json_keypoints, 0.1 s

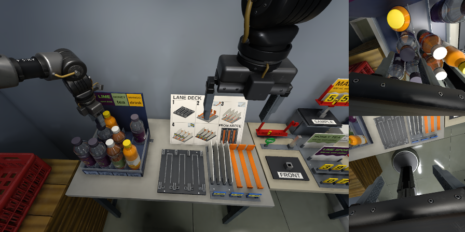R 370 -114 537, 0 0 -100, 0 -100 0, 110. L 590 376 235, 0 0 -100, -50 -87 0, 54. Camera 130 4 782, 68 3 -73, 5 -100 0
{"right": {"points": [369.9, -113.6, 656.9, 369.9, -48.6, 536.9, 369.7, -178.6, 536.9]}, "left": {"points": [590.1, 375.5, 354.5, 571.7, 343.4, 234.5, 608.7, 408.0, 234.6]}}

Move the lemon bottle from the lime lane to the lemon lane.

{"right": {"points": [369.9, -113.4, 656.9, 369.9, -48.4, 536.9, 369.8, -178.4, 536.9]}, "left": {"points": [590.2, 375.6, 350.3, 571.8, 343.6, 230.3, 608.9, 408.0, 230.4]}}
